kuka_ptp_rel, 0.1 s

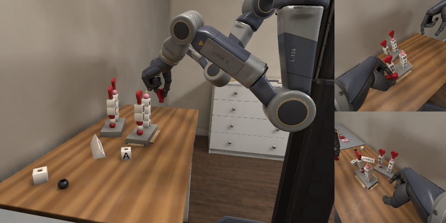R joints -17 32 51 96 20 -111 -39, 472 -198 202, -17 37 -91, 91 43 0, 27, tips 15 18 124, 15 76 125, 6 43 74, -10 40 66, -21 39 60. L joints 35 3 -40 120 25 -86 5, 404 79 195, -9 -37 -93, -97 24 0, 0, tips 15 -35 124, 17 -57 126, 7 -44 64, -10 -41 57, -21 -41 52. Torso joints 665. Base. Camera 262 718 321, 18 -94 -28, -98 -19 2

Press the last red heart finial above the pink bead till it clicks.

R: GRIP(26.8)
L: PTP_REL {A1 -3.80, A2 4.47, A3 -1.39, A4 -0.96, A5 -1.95, A6 0.23, A7 7.60}
L: GRIP(0.0)
L: SET_thumb({thumb_x 1.6, thumb_y 0.0, thumb_z 0.3})
L: SET_ring({ring_x -0.5, ring_y -1.4, ring_z -1.1})
L: SET_little({little_x -0.9, little_y -1.7, little_z -1.5})
